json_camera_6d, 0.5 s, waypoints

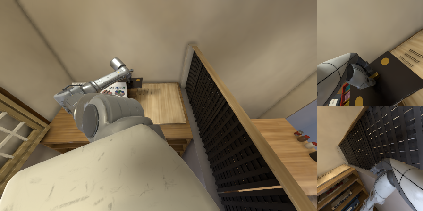R 151 566 351, -37 -23 90, 85 -47 23, 104, tips 9 -10 133, 25 112 135, 6 113 135, -11 113 131. L -257 -214 923, 1 66 75, 4 75 -66, 8, tips 17 -42 135, 27 -66 136, 7 -66 136, -11 -43 71. Base. Head 64 48. Camera 763, 0 -66 -75
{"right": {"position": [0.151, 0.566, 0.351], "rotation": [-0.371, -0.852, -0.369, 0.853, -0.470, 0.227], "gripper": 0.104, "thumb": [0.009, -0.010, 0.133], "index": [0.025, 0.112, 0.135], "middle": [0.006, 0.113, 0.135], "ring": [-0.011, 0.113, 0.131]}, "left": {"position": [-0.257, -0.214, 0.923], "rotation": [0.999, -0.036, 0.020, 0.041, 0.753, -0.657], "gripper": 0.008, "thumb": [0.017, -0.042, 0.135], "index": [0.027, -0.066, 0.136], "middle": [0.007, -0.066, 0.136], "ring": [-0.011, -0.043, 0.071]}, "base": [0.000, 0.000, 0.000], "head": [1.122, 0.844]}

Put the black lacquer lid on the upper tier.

{"right": {"position": [0.151, 0.566, 0.351], "rotation": [-0.371, -0.853, -0.367, 0.853, -0.469, 0.228], "gripper": 0.104, "thumb": [0.009, -0.010, 0.133], "index": [0.025, 0.112, 0.135], "middle": [0.007, 0.113, 0.135], "ring": [-0.011, 0.113, 0.131]}, "left": {"position": [-0.407, -0.247, 0.978], "rotation": [0.998, -0.051, 0.043, 0.067, 0.751, -0.656], "gripper": 0.000, "thumb": [0.023, -0.072, 0.123], "index": [0.024, -0.052, 0.132], "middle": [0.006, -0.053, 0.131], "ring": [-0.011, -0.043, 0.071]}, "base": [0.000, 0.000, 0.000], "head": [1.121, 0.844]}
